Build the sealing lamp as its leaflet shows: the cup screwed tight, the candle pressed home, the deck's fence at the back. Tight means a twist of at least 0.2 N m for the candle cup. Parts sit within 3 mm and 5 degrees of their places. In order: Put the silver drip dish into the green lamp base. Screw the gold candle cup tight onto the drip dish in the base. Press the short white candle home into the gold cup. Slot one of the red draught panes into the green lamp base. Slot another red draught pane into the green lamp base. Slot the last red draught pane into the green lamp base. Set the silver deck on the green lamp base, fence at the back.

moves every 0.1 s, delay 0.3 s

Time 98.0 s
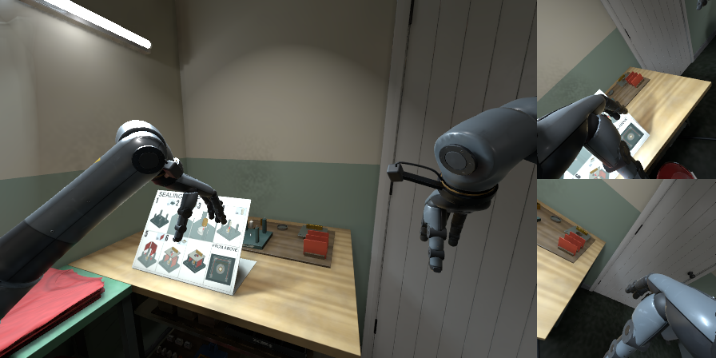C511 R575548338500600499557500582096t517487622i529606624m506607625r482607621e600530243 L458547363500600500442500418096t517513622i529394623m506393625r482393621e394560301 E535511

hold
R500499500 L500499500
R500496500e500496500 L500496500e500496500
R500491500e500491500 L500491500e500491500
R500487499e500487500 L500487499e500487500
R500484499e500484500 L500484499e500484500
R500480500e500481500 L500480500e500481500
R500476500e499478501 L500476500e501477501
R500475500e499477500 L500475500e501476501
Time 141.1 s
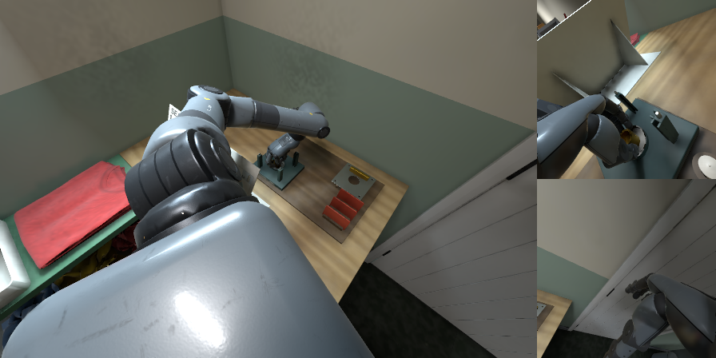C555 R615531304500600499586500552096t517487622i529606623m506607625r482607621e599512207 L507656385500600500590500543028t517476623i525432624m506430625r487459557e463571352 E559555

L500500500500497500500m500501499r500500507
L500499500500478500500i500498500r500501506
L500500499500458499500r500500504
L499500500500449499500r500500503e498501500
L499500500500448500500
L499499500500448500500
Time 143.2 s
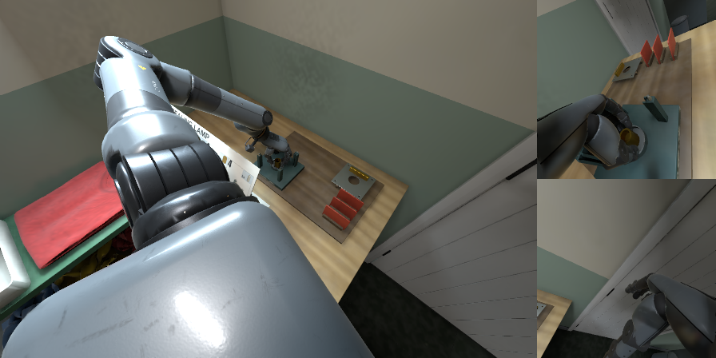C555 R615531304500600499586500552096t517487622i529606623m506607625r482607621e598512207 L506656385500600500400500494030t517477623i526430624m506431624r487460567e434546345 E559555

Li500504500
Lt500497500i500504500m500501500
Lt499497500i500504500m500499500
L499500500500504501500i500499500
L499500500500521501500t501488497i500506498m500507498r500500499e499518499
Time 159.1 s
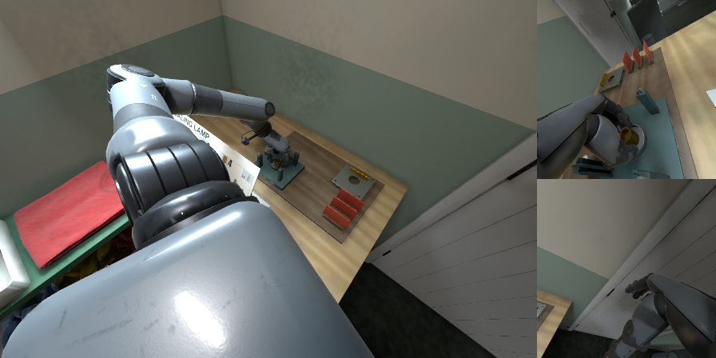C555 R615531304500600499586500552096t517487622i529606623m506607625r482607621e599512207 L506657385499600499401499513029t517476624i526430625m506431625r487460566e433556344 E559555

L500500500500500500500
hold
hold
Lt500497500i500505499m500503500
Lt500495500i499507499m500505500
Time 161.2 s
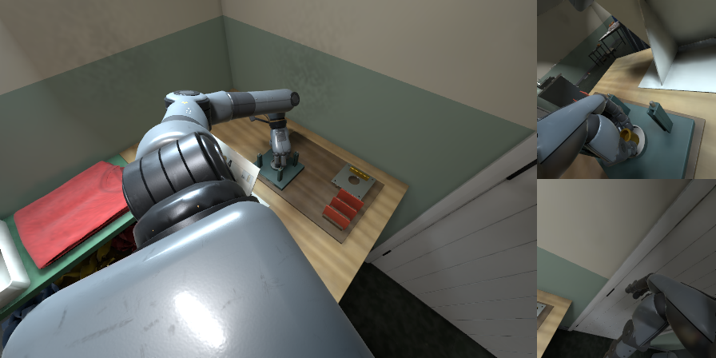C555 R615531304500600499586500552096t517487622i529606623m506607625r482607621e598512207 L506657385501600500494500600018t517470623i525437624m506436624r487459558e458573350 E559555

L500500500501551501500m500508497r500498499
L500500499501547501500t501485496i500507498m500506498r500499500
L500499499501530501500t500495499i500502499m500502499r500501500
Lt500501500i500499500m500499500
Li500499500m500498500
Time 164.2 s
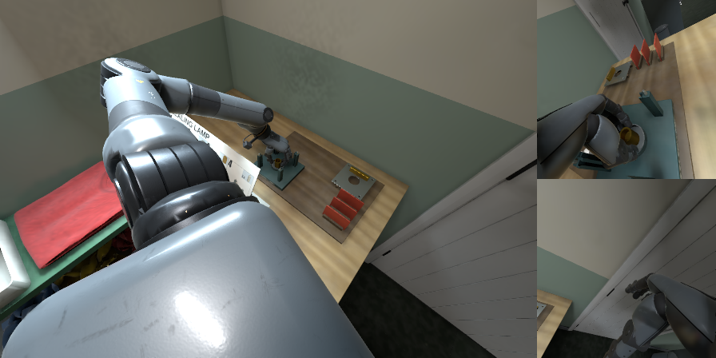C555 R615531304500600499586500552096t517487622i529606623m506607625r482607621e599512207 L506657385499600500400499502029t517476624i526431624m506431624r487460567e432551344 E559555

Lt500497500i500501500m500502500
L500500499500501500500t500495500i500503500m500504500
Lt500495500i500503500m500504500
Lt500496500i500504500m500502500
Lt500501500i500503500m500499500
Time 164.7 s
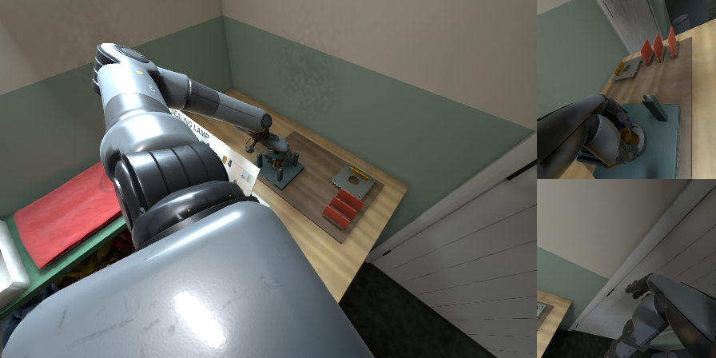C555 R615531304500600499586500552096t517487622i529606623m506607625r482607621e599512207 L506657385500600500400500494026t517474624i525432624m506432624r487460567e432548344 E559555

L500500500500504500500i500504500
L499500501500520501500t501485496i500505499m500507498r500500499
L499501501500537501500t503474491i499510496m500513495r500500497
L499501501500547500500t502478493i499509497m500511496e516538503
L500500501500551500500t502478492i499511496m500511496r500500497
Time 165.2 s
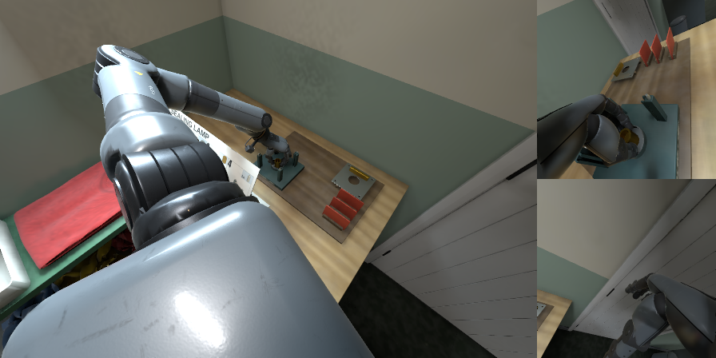C555 R615531304500600500586500552096t517487622i529606623m506607625r482607621e599512207 L506657385500600500400500501022t517473624i525435625m506433624r487460567e432553343 E559555

L500500500500552501500t502476491i499512496m500512495r500500497
L500500500500552501500t502474490i499514496m500513495r500500497
L500500500500551501500t503472488i499514495m500514494r500500497
L500500500500551501500t503472489r500500497
L500500500500552502500t503474490i499512496m500513495e535506509
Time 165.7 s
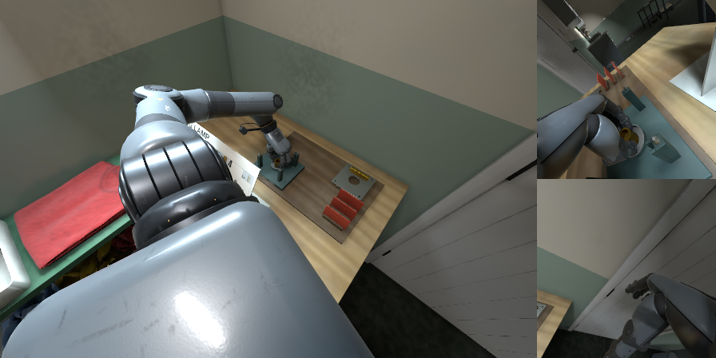C555 R615531304500600499586500552096t517487622i529606623m506607625r482607621e599512207 L506657385500600501439500579018t517469623i525436624m506435624r487460562e446570347 E559555

L500500499500552502500t503475490m500512495r500499498
L500500499500552501500t503476491i499511497m500511496
L500500499500552501500t503477492i499510497m500510496r500499499
L500500499501551501500t503478492r500499499
L500500499501549501500t502479493i499509497r500499499
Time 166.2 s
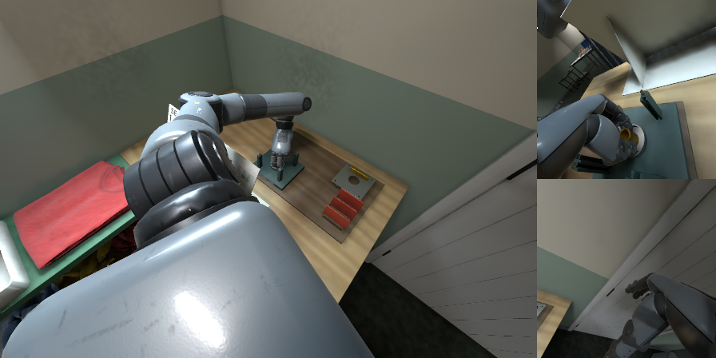C555 R615531304500600499586500552096t517487622i529606623m506607625r482607621e598512207 L506657385501600500532499595018t516470623i525436624m506435624r487459558e462573350 E559555

L500500499500535501500m500509497r500499499
L500500499500519501500t501484495i499507498m500507498e500491503
L499500499500509501500t500495498i500502499m500502499
Lt500501500i500499500m500500499r500501501
Lt500501500m500499500
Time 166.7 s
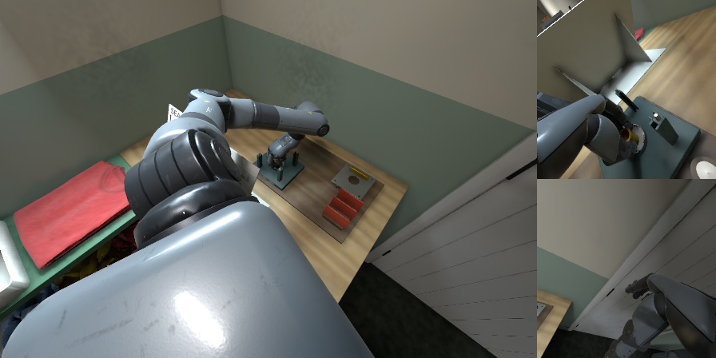C555 R615531304500600499586500552096t517487622i529606623m506607625r482607621e598512207 L507657385501600500589499546018t517470623i525436624m506435624r486458557e463572351 E559555

Lt500501500i500498500m500498500
Lt500501500i500497500m500497500
Lt500502500m500497500
Li500499500m500499500
hold
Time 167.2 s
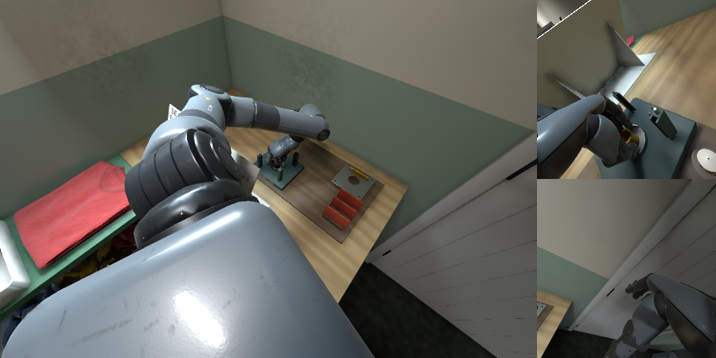C555 R615531304500600499586500552096t517487622i529606623m506607625r482607621e599512207 L507657385500600500592500539024t517474623i525433624m506433624r487459557e463571352 E559555

hold
L500499500500499500500
L500499500500495500500
L500500500500488500500
L500500500501472500500t500501500r500500502
L499500499501457499500i500499500m500499500r500501505
L499500499500450499500r500501505
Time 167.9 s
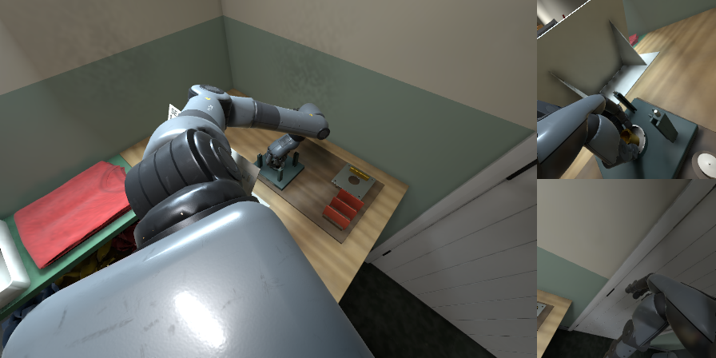C555 R615531304500600499586500552096t517487622i529606623m506607625r482607621e599512207 L507657385500600500590500544027t517475623i525432624m506432624r487459557e463571352 E559555

L499500500499449499500r500501506
L499500500499449499500
L498500499500449499500r500500503e476494497
L499499499500449500500i500499500r500500502
L499499499500449499500
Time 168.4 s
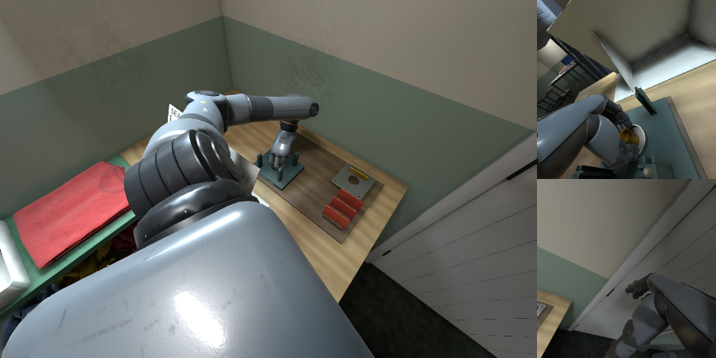C555 R615531304500600499586500552096t517487622i529606623m506607625r482607621e599512207 L507657385500600500517500599028t517476623i526431624m506431624r487460565e460573350 E559555

L499500499500449499500e462482491
L500500500500449499500
L500500500501449499500
L500500499501449499500e470466491
L500499498501451498500
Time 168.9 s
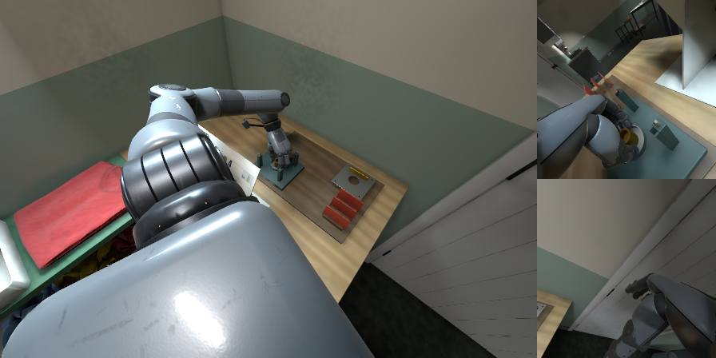C555 R615531304500600499586501552096t517487622i529606623m506607625r482607621e599512207 L506658385499600500428499569029t517476623i526430624m506431624r487460567e442565347 E559555

L500500498501456498500
L501500498500473499500
L501500498
hold
hold
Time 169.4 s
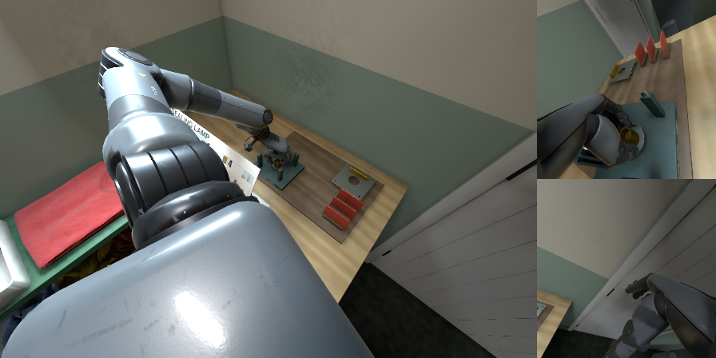C555 R615531304500600500586500552096t517487622i529606623m506607625r482607621e599513207 L506657385500600500400500495029t517476623i526430624m506431624r487460567e434548345 E559555

hold
hold
Lt500495500i500504500m500504500
L500499500500499500500
hold
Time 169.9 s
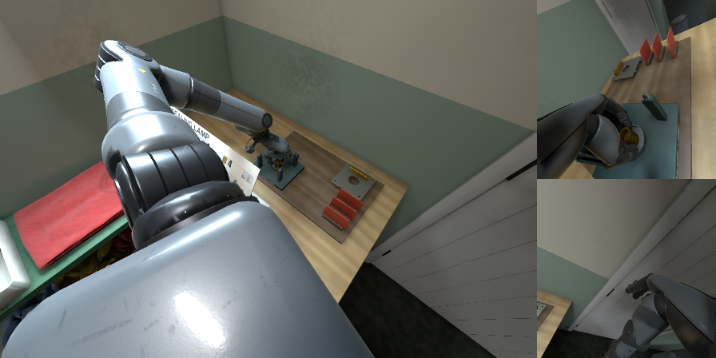C555 R615531304500600499586500552096t517487622i529606623m506607625r482607621e599512207 L506658385500600500400500495029t517476623i526430624m506431624r487460567e434547344 E559555

Lt500499500i500504500m500499500
Lt500501500
L499500500500504500500t500493498i500502499m500503499
L499500500500520500500t501481494i499508497m500510497r500500497e498519498
L499500500500538500500t501481494
L500500501500547500500t502481493i499510497m500510496r500500497
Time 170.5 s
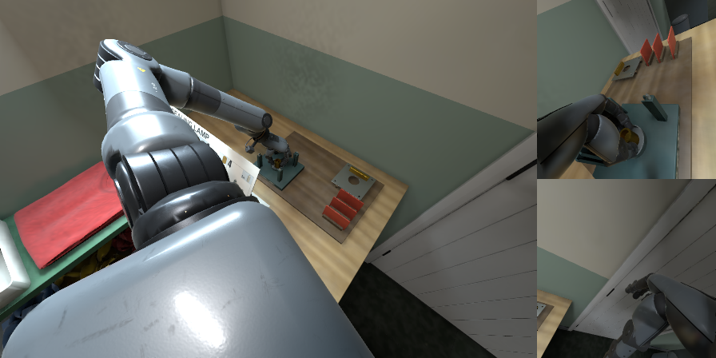C555 R615531304500600499586500552096t517487622i529606623m506607625r482607621e599513207 L506657385500600500400500495023t517473624i525435625m506433624r487460567e433548344 E559555

L500500500500550501500t502477492i499512497m500512496r500500497e525534508
L500499500500551501500t503474490i499514496m500514495r500500497
L500499500500552501500t503471488i499515495m500515494r500500497
L500500499500551501500t504468486i499516494m500516493r500500497
L500500499500551501500t504469486m500515493
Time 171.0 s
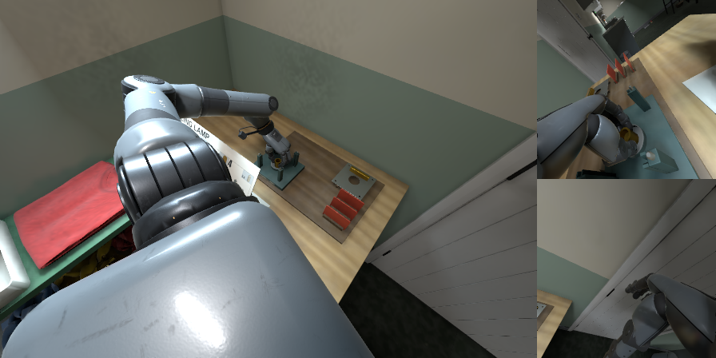C555 R615531304500600499586500552096t517487622i529606623m506607625r482607621e599512207 L506657385501600501425500566018t517469623i525435624m506434624r487460562e442566346 E559555

L500500499500551502500t504471488i499513496m500513494r500499498e534506507
L500500499501551502500t503473489i499512496m500512495r500499498
L500499499501552501500t503474490i499511496m500511495
L500499499501552501500t502476491i499510497m500510496r500499499
L500500499501551501500t502477492
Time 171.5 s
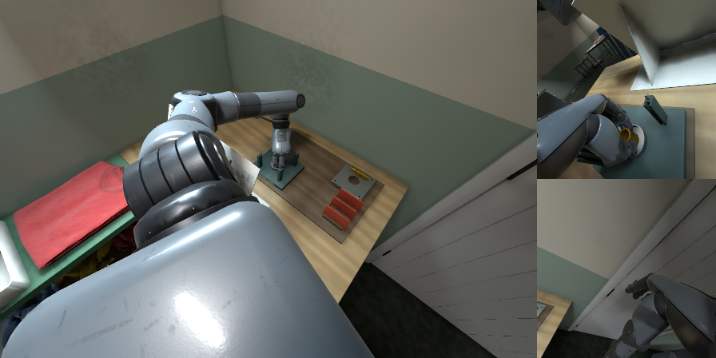C555 R615531304500600499586500552096t517487622i529606623m506607625r482607621e599512207 L507657385501600500512500599017t517469623i525436624m506436624r487459558e461572350 E559555

L499500499500548501500t502478492i499510497r500498499
L499499499500534501500m500509496
L499500499501519501500t501484495i499507498m500507497
L498500499501508500500t500494498i500502499m500502499r500501500
Lt500501500i500499500m500499500r500501501
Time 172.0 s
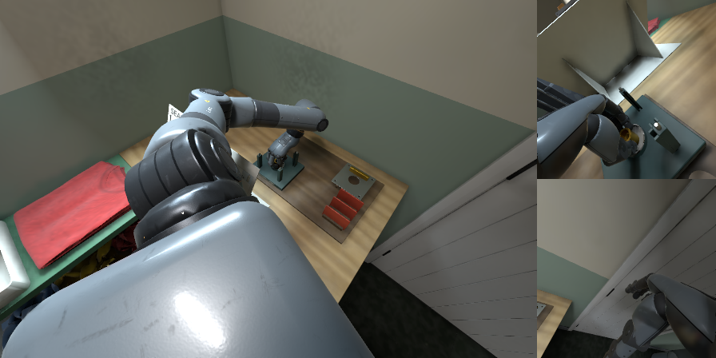C555 R615531304500600499586501552096t517487622i529606623m506607625r482607621e598512207 L507657385501600500584500555018t518470623i525436624m506436624r486458557e464572351 E559555

Lt500501500i500499500
Lt500501500i500498500m500498500
Lt500501500i500497500m500497500
Lt500501500
Li500499500m500499500
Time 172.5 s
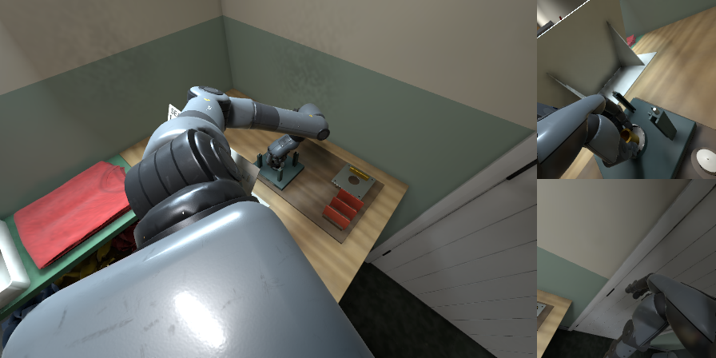C555 R615531304500600499586500552096t517487622i529606623m506607625r482607621e598512207 L507657385500600500592500540022t518473623i525435624m506434624r487458557e463571351 E559555

Lt500501499
hold
L500500500500499500500
L500499500500495500500t500499500
L501499500500488500500
L500500499500472500500
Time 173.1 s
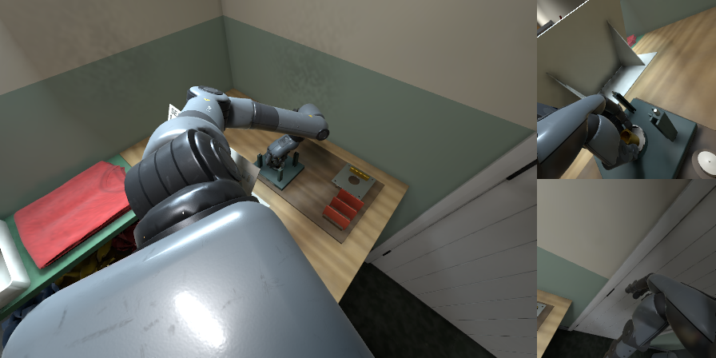C555 R615531304500600499586500552096t517487622i529606623m506607625r482607621e599512207 L507657385500600500592500540027t518475623i525432624m506432624r487458557e463571352 E559555

L499501499500457500500
L498500500500451500500e498500499
L499500500500450499500
L499499500500449499500
L499499499500449499500t500501500r500501503
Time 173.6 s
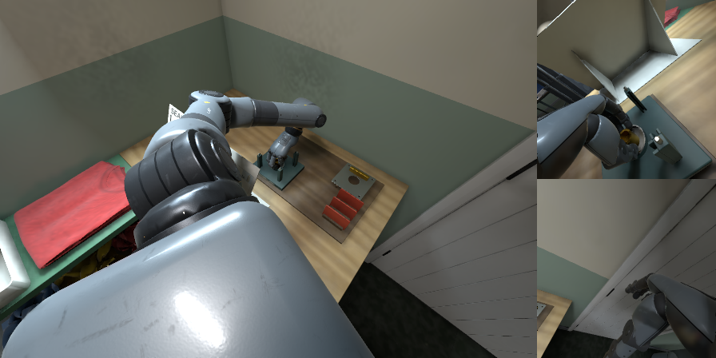C555 R615531304500600500586500552096t517487622i529606623m506607625r482607621e598512207 L506657385500600500553500585026t518475623i525432624m506432624r487458557e463573351 E559555

L499499499500449499500i500499500m500499500r500501505
L499500499500449499500t499501501m500499501r500501505e465488493
L499500500500449499500r500501505
L500499500500449499500r500501505
L500499499500449499500i500499501e465474490
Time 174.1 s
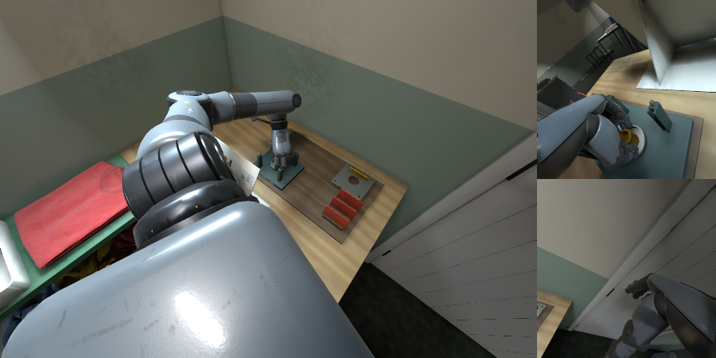C555 R615531304500600499586501552096t517487622i529606623m506607625r482607621e599513207 L506658385499600500460499591028t517476623i526431624m506431624r487459562e450570348 E559555

L500500499501449499500
L501500499501451499500e480462495
L501500498501456498500
L500500498501473498500
L500500498500491499500
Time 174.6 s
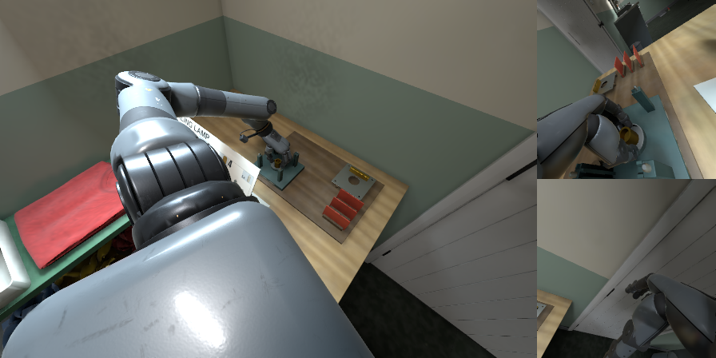C555 R615531304500600499586500552096t517487622i529606623m506607625r482607621e599513207 L506658385499600500402499518029t517476624i526430625m506431625r487460567e434555344 E559555

hold
hold
Lt500496500i500504500m500503500
Lt500494500i499506500m500506500
Li499507500
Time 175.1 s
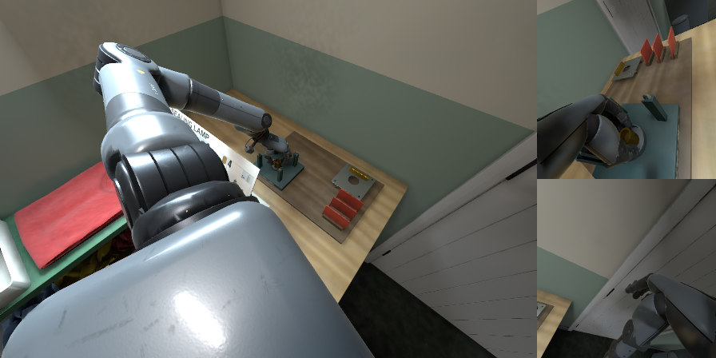C555 R615531304500600499586500552096t517487622i529606623m506607625r482607621e599513207 L506658385500600500400500494029t517476624i526430625m506431625r487460567e433548344 E559555

Lt500495500i500502500m500501500
L500501500t501492498i500505498m500505498
L500501500500503501500t502478492i499512496m500511495r500500498
L500500500500518501500t504466485i499518493m500517492r500500497
L500500500500534500500i499518493m500517492r500500497e503532499
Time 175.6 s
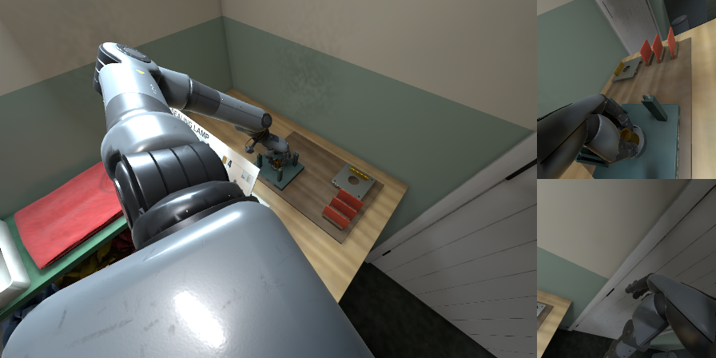C555 R615531304500600500586500552096t517487622i529606623m506607625r482607621e599513207 L506658385500600500400500494021t517471624i525435625m506434625r487460567e433548344 E559555

L500500500500543500500t504466485i498520493m500518492r500500497
L500499500500546500500r500500497
L500499500500546501500i498519494r500500497
L500500500500546501500t504468486i499518494m500516493r500500497
L500500500500547501500t504470487i499516494m500515494
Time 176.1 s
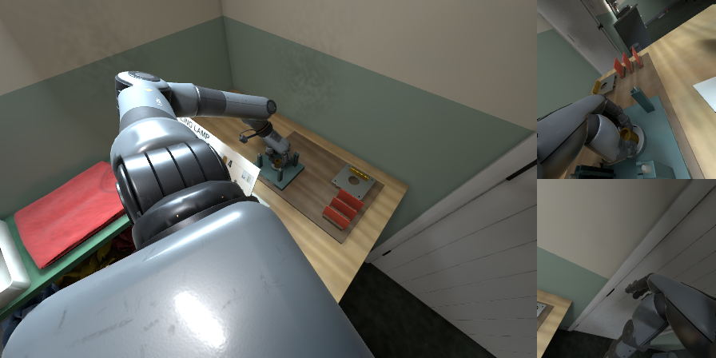C555 R615531304500600499586500552096t517487622i529606623m506607625r482607621e599513207 L506658385500600500415500553017t516469623i525436625m506435624r487460562e438563345 E559555

L500500500500546501500t504472489i499515495m500514495r500499498
L500500500500540501500t504474490i499514495m500513495r500499498
L500500499501535501500t504474490i499513495m500512495e522502506
L499500499501532501500t503475491i499513496m500511495r500499499
L499500499501532501500t502476491i499512496
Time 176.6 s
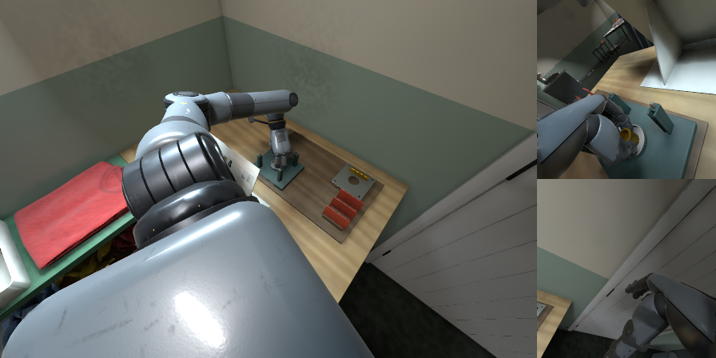C555 R615531304500600499586500552096t517487622i529606623m506607625r482607621e599513207 L506658385501600500484501599017t517470624i525437625m506436625r487459558e455573349 E559555

L499500499501532501500m500510496r500499499
L499500499500532501500t501476491r500499499
L499500500500532501500t501474490i499513495
L499500500501532501500t500473489i499514495m500511495
L499500499501532501500t500473489
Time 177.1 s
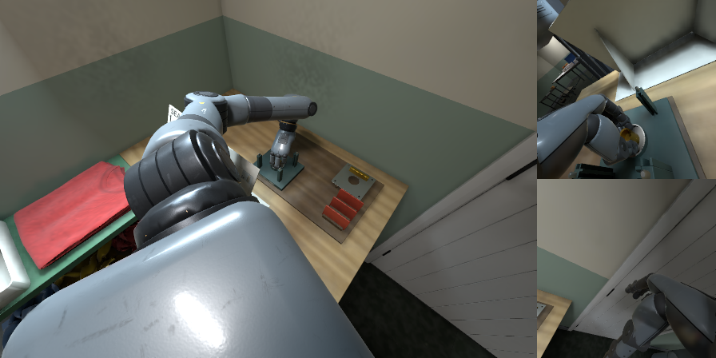C555 R615531304500600499586500552096t517487622i529606623m506607625r482607621e598512207 L507658385501600500544500590017t519470624i525436625m506437624r486458557e463574350 E559555

L499499500501531501500t500471489i499516495m500512495
L499499500501526500500t499471488
L498499500501519500500t498471488
L498500501501513500500
L498500501501509500500t497479492i499513496m500508496
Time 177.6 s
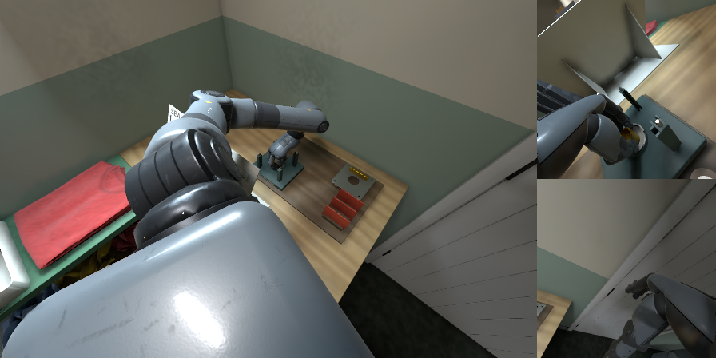C555 R615531304500600499586501552096t517487622i529606623m506607625r482607621e598512207 L507658385500600500585500553017t521469623i525435625m506438624r486457556e463573351 E559555

L498500501501505500500t499493498i500505499m500503499
Lt500501500i500499500m500499500
Lt499501500m500498500
Lt499501500i500498500m500497500
L499500501500501500500t499501500i500498500m500498500
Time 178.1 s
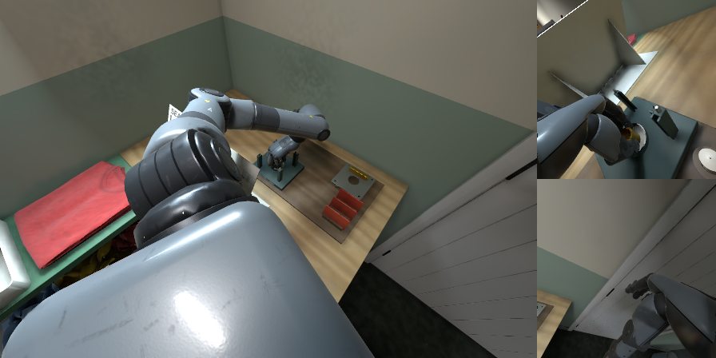C555 R615531304500600500586500552096t517487622i529606623m506607625r482607621e598513207 L507658385500600500591500540019t522471624i525434625m506438624r486457556e463572351 E559555

Lt499504500i500496500m500495500r500501502
Lt497504500r500501505
Lt496504500r500503506
Lt497501500i500498500r500502506
Lr500501505
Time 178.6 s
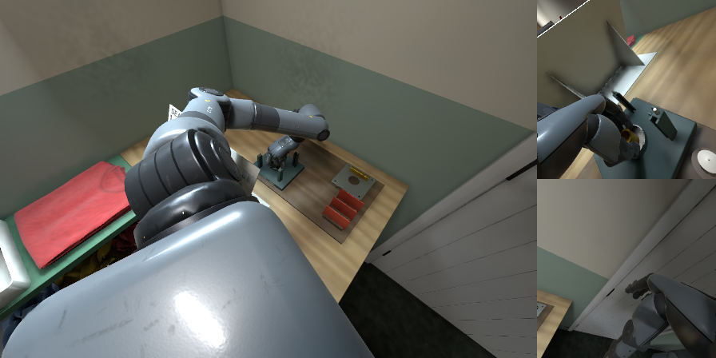C555 R615531304500600499586500552096t517487622i529606623m506607625r482607621e599512207 L507658385500600500592500539028t520476624i525431625m506431624r487458558e463572351 E559555

Li500500499
L500500500500499500500r500500502
L500500500500495500500
L500500500500489500500t500499500
L499500500500475500500
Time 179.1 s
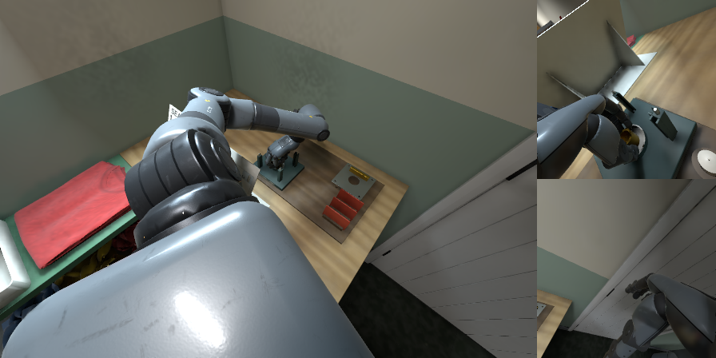C555 R615531304500600499586500552096t517487622i529606623m506607625r482607621e599512207 L507658385500600500592500540030t517477624i526430624m506430624r487460566e463572351 E559555

L499500500500461500500i500500501
L499500500500454500500e500501500
L499500499500455499500
L499500500500472499500
hold
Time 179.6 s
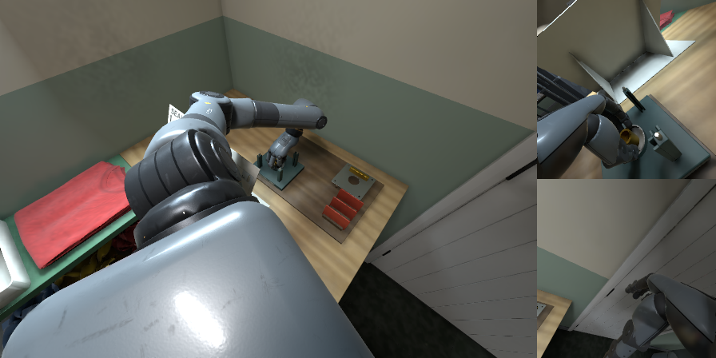C555 R615531304500600500586500552096t517487622i529606623m506607625r482607621e599512207 L507657385499600500557500582029t517476624i526430625m506430624r487460566e464573351 E559555

L500500500500499500500
hold
Li500500499
Lt500497500i500504500m500503500
Lt500495500i500505500m500505500
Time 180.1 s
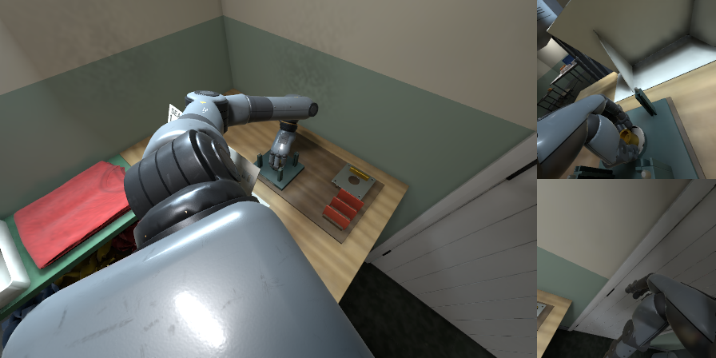C555 R615531304500600500586500552096t517487622i529606623m506607625r482607621e599512207 L506657385500600500535500594029t517476624i526430625m506430624r487460566e462573351 E559555

L500499500t500495500m500505500
Lt500498500i499506500m500505500
Lt500493498i500503499m500503499
Lt502478493i499510497m500510496r500499498
L501500500500502500500t504466486i499516494m500515493r500500497
